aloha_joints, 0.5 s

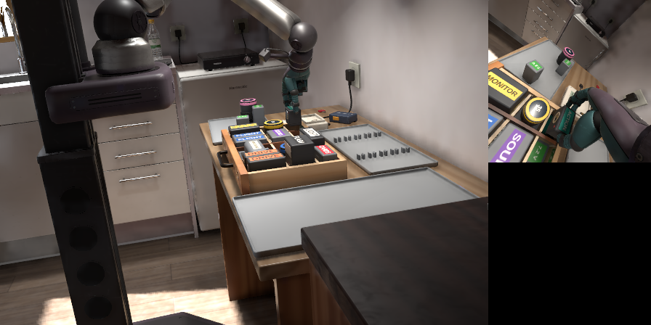R joints -47 66 -47 93 -82 -69 49, 514 232 870, 0 0 -100, 8 100 0, 55, tips 15 11 124, 24 80 125, 6 80 125, -10 42 56, -22 42 51. Torso joints 749. Base. Camera 68 -1181 1195, 19 93 -31, 97 -23 -10
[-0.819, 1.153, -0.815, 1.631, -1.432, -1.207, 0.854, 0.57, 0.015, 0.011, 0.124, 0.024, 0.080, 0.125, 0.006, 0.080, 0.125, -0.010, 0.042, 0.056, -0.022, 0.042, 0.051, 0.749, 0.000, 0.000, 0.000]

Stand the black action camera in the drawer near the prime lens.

[-0.774, 1.235, -0.752, 1.603, -1.356, -1.189, 0.762, 0.42, 0.016, 0.027, 0.123, 0.023, 0.073, 0.125, 0.006, 0.072, 0.123, -0.010, 0.042, 0.056, -0.022, 0.042, 0.051, 0.749, 0.000, 0.000, 0.000]
